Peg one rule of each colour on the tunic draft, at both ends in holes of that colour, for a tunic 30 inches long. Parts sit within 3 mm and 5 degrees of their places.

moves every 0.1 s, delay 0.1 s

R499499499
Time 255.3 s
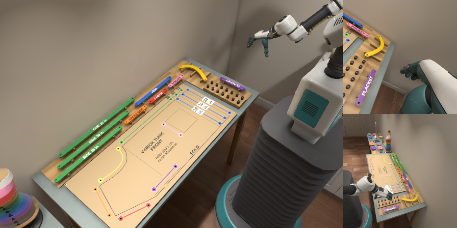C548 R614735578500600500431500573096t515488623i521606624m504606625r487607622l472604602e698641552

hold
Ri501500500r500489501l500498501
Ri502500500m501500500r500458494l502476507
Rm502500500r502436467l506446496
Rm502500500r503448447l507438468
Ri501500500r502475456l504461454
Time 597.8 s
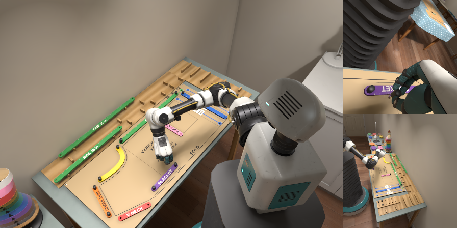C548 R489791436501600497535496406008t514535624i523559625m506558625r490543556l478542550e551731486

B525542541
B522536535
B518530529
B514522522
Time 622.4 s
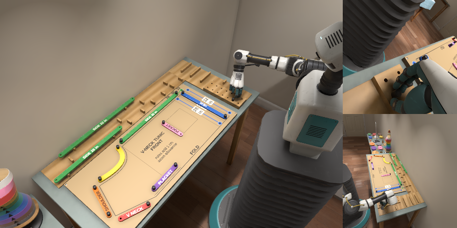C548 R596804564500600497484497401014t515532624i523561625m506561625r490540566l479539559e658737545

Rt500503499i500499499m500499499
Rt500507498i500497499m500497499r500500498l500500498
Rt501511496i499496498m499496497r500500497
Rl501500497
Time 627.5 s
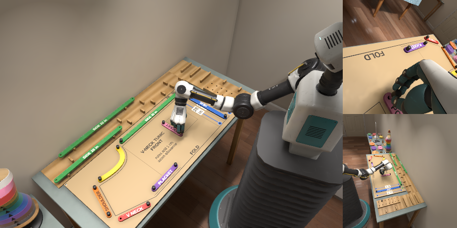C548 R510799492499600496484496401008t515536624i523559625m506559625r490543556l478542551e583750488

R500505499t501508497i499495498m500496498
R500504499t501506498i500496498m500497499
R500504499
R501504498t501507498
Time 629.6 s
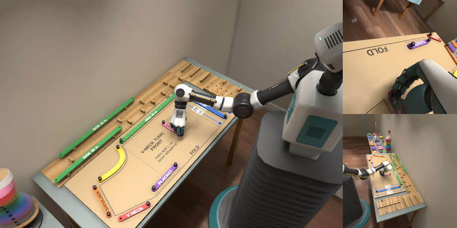C548 R510804492499600496484496401011t515534624i523559625m506560625r490543556l478542551e583749488

hold
Rr500499502l500499501
Rt500498500r500497503l501497503
Ri500501500m500501500r500499505l501498505
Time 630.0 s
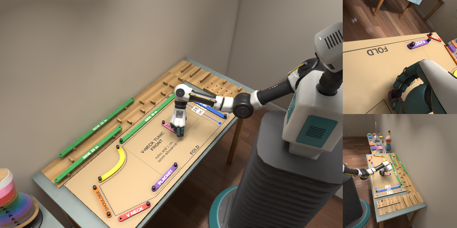C548 R510805492499600496484496401018t515531624i524564625m506564625r490542557l478541551e583749488

R501490499r500499503
R502480499r500501505
R510476506500503500500r500499505l500501503
R522479515500506500500r500499505
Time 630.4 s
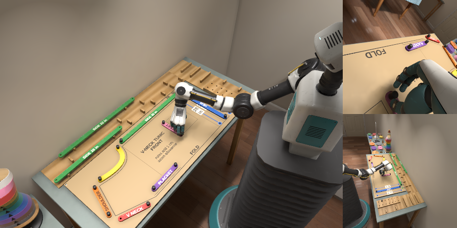C548 R510800493499600496484496401020t515529624i524565625m506565625r490541562l479539556e583750488

R535487525500511500500l500500502
R542493531500514499500l500500501
R546498534500516499500
R546499535500516499500l500500501
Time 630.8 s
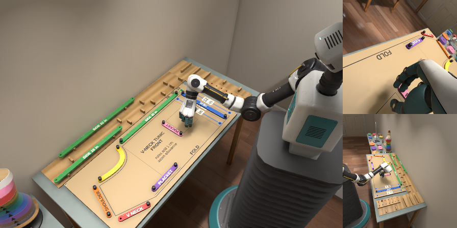C548 R524796503499600497468496405020t515529624i524565625m506565625r490540566l478540558e595759492

R546500534500513500500
R546499534500508500500
R546499534500501500500l501499501
R545498535500495499500
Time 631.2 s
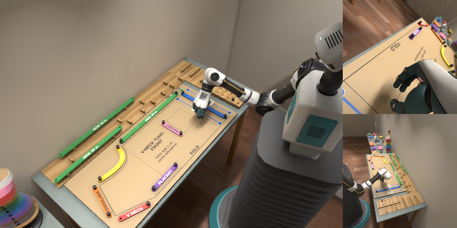C548 R542796517498600497454496411020t515529624i524565625m506565625r490540566l478540559e617766506

R545499536500492499500
R544499535500491500500
R545499535500491500500
R545498535500490500500
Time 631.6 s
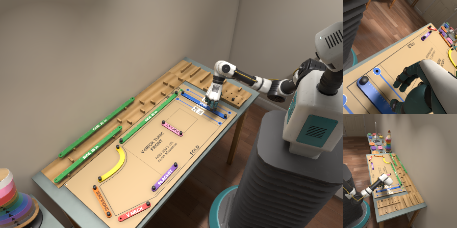C548 R560796532499600497464497407020t515529624i524565625m506565625r490540566l479539560e635760524

R545498536500490500500
R544499535499491500500
R542499533500492499500
R539499531500492499500
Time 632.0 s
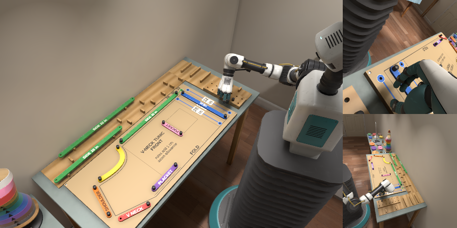C548 R578796546499600496476496403020t515529624i524565625m506565625r490540566l479539560e651747539

R530501523500493500500
R520504515
R509504507500498500500
R503502502
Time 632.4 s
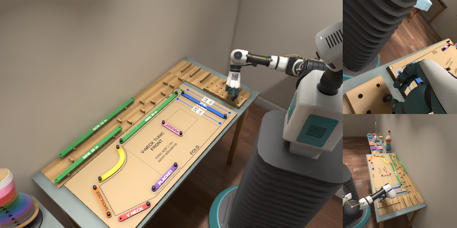C548 R589797555499600496483496401020t515529624i524565625m506565625r490540566l479539560e658737545

hold
hold
hold
R500505499
R500512498
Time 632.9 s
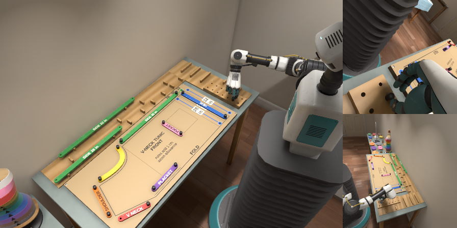C548 R589798556499600496484496401020t515529624i524565625m506565625r490540566l479539560e658737545

R500516498
R499514499
R500508499501501499500
R500502499
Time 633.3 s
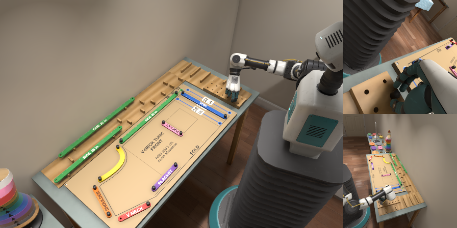C548 R589804555499600496484496401020t515529624i524565625m506565625r490540566l479539560e656742542

hold
hold
Rt500504500i500496500m500496500
hold
Rm500496500
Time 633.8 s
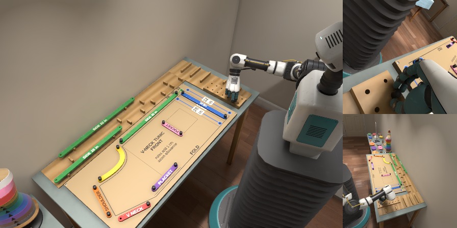C548 R589804555500600497483497401017t515531624i524563625m506563625r490540566l479539560e656743541

Rt500504500i500496500m500496500
Ri500496500m500496500
Rt500502500i500498500m500499500
Rt501503498i500500499m500499499r500500499l500500499
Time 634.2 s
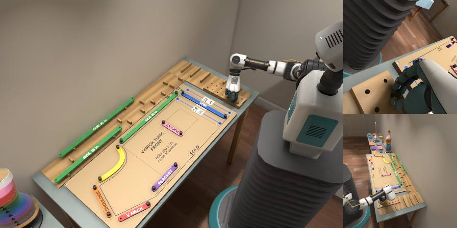C548 R589804555500600497483497401010t515534624i524559625m506559625r490540566l479539560e656743541

Rt501508497i499499499m500498498r500500497l500500498
Rt501510497i499497499m500496498l501500497
Ri499496499r500500497
Ri499495499r500500497l501500497
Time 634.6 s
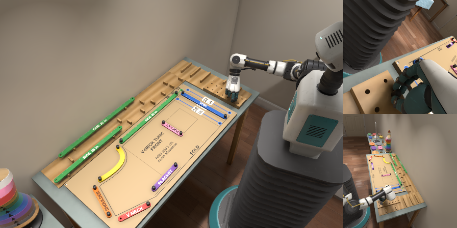C548 R589804556500600497483497401009t515536623i523560625m507559625r490540564l479539558e656743541

Rm499495498r500500497
Ri499494498r500500497l500500498
Rr500500497l500500498
R500494499
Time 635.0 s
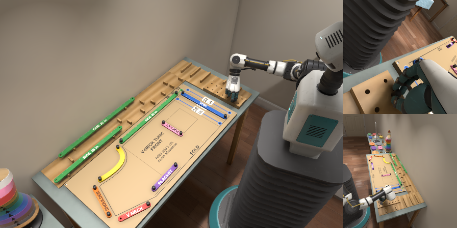C548 R589804555500600497483497401008t515536624i523559625m506559625r491540560l479539555e656743541

R500486499t500509497r500501497l500501498
R500477499
R499471498
R497471493i500496499r499501499l500501499
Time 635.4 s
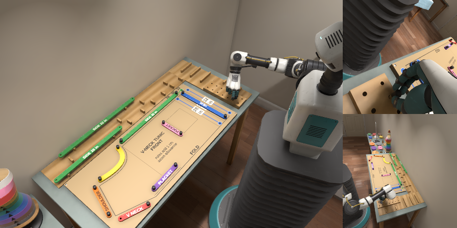C548 R589798555500600497483497401008t515536624i523559625m506559624r491541557l479540553e657739544

R493476484
R492485479
R492493479r500501499l500501499
R494498486
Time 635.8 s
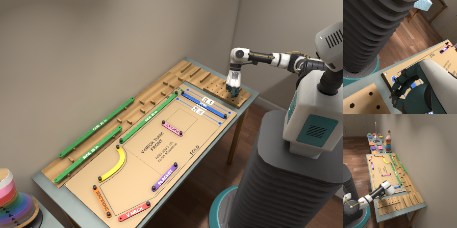C548 R587791550500600497483497401008t515536624i524558625m506559625r490541557l478541552e660734547

R496499493
R499498498
hold
hold
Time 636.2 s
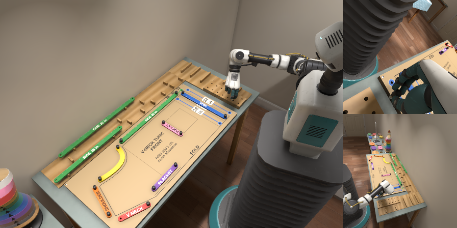C548 R585791547500600497483497401008t515536624i524558625m506559625r490542556l478542551e659735546

hold
B502503503
B506509508
B511516513
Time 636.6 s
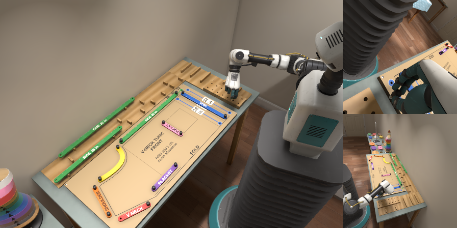C548 R585791547500600497484497401008t515536624i524558625m506559625r490542556l478542551e659735546

R496499497500500500500 B515522519
B520528524
B523534529
B527540533
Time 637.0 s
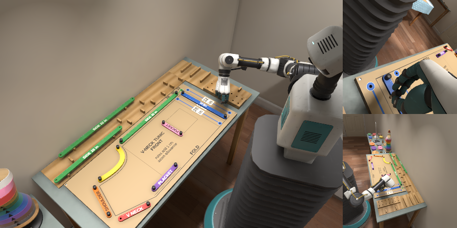C548 R568791536500600497490497401008t515536624i524558625m506559625r490542556l478542551e644735541

B529545538
Ri499495498r500501500 B532549542
R500498499 B534553545
B536556547
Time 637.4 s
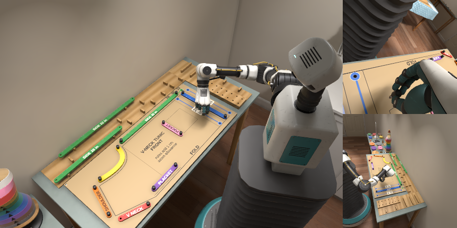C548 R538791514500600496501496400008t515536624i524558625m506559625r490542556l478542551e615735528

B538558549
B539560551
B539561551
B539562552
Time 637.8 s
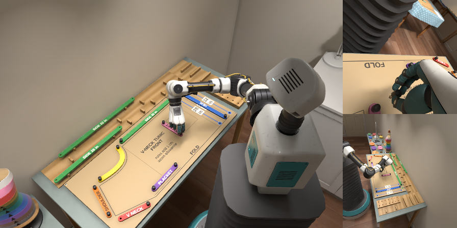C548 R504791481501600497516497401008t515536624i524558625m506559625r490543556l478542551e579735507

B539561552
B539560551
B537557548
B536556547
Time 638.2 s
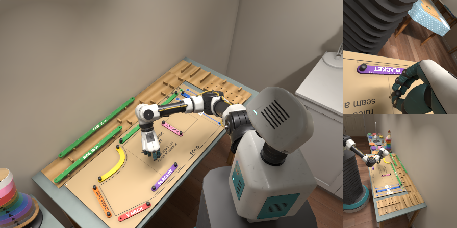C548 R475791442501600497531497405008t515536624i524558625m506559625r490543556l478542551e545735479

B534552544
B532548541
B528543536
B525538532
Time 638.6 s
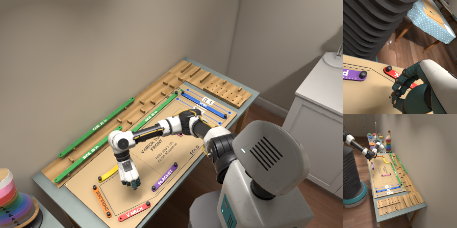C548 R455791406502600497542497410008t515536624i524558625m506559625r490543556l478542551e519735451

B522533528
B518526523
B514520518
B510514512
